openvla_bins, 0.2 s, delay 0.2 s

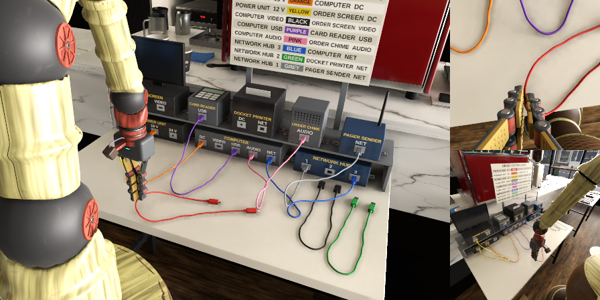R -230 115 1030, -2 86 50, 88 26 -40, 3. Base. Camera 682, 3 -86 -51

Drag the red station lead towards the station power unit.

110 130 138 129 127 127 0 128 128 128
